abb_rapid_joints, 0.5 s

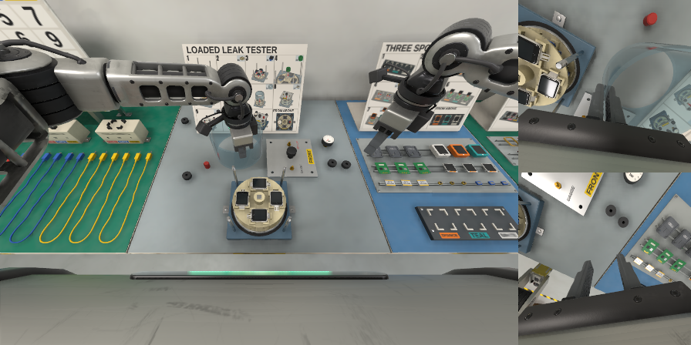R joints 85 66 -87 113 -92 89 2, 399 -290 198, 0 0 -100, 71 -71 0, 40. L joints 84 22 -99 93 -96 79 -3, 435 51 121, -1 0 -100, 97 26 0, 6. Torso joints 468. Base. Head 0 58. Camera 109 0 527, 53 0 -85, 0 -100 0
T_ROB_R: MoveAbsJ [84.9,66.1,-86.9,112.9,-92.2,89.5,1.7], vmax, fine, tool0;
T_ROB_R: g_MoveTo 39.8;
T_ROB_L: MoveAbsJ [83.5,21.6,-99.1,92.9,-96.5,79.2,-2.6], vmax, fine, tool0;
T_ROB_L: g_MoveTo 5.8;
Set_torso [468.5];
Set_base [0.0,0.0,0.0];
Set_head [0.0,58.0];

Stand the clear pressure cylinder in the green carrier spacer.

T_ROB_R: MoveAbsJ [84.9,66.2,-86.9,113.0,-92.2,89.5,1.7], vmax, fine, tool0;
T_ROB_L: MoveAbsJ [94.5,24.9,-91.3,106.0,-86.3,89.7,-3.1], vmax, fine, tool0;
T_ROB_L: g_MoveTo 0.0;
Set_base [0.1,0.0,0.0];
Set_head [0.1,58.0];
